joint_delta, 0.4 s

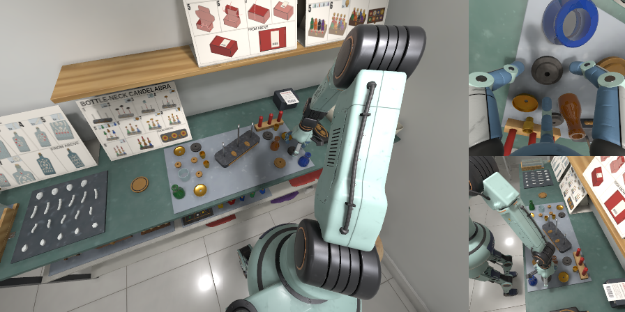R joints 34 42 104 6 29 -121, 402 -278 49, 0 0 -100, 14 99 0, 75, tips 0 -46 147, 39 23 146, -39 23 146. Torso joints 306. Base. Head -20 57. Camera 35 186 746, 51 -19 -84, -35 -94 0

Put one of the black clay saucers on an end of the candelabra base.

R500513498502489498501t500500500i500500500m500500500
